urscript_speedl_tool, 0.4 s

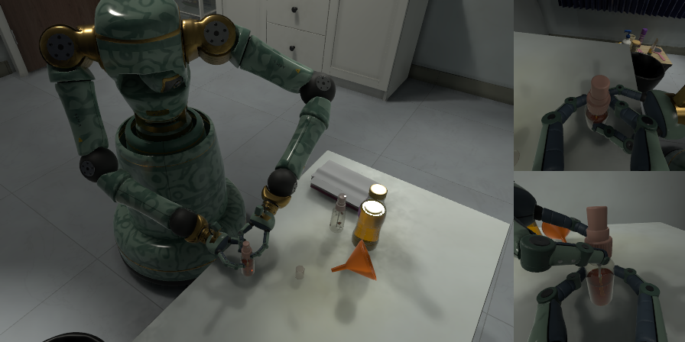R -26 688 520, 85 13 -51, -52 0 -86, 23, tips 0 -17 96, 0 17 96. L -23 659 519, -46 47 -75, -85 0 52, 18, tips 0 13 96, 0 -15 96. Camera 730, 0 64 77, 100 0 0

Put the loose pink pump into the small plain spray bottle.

speedl(in_tool([0.000, 0.000, 0.000, 0.00, 0.00, 0.00]), a=5) # right
rq_move(229) # right
set_thumb([0.000, 0.000, 0.000]) # right
set_index([0.000, 0.000, 0.000]) # right
speedl(in_tool([-0.002, -0.007, -0.006, -0.31, -0.01, 0.18]), a=5) # left
rq_move(245) # left
set_thumb([0.000, 0.000, 0.000]) # left
set_index([0.000, 0.000, 0.000]) # left
